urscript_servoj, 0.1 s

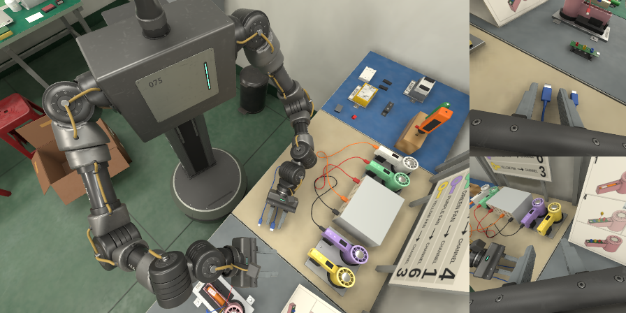R joints 50 18 -33 95 -70 -30 -113, 631 -32 220, 45 67 -59, 83 -55 0, 43. L joints 22 28 -40 98 -38 -25 -139, 537 78 21, 48 -66 -58, -81 -59 0, 34. Torso joints 783. Base. Camera 593 -111 894, -39 22 -89, 54 84 -2
servoj([0.8760, 0.3187, -0.5829, 1.6501, -1.2186, -0.5241, -1.9718]) # right
rq_move(155) # right
servoj([0.3866, 0.4909, -0.7047, 1.7162, -0.6609, -0.4442, -2.4339]) # left
rq_move(177) # left
set_torso([0.783])
set_base([0.000, 0.000, 0.0000])

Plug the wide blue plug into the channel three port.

servoj([0.8759, 0.3188, -0.5827, 1.6493, -1.2181, -0.5232, -1.9729]) # right
servoj([0.3847, 0.4815, -0.7105, 1.6977, -0.6471, -0.4405, -2.4509]) # left
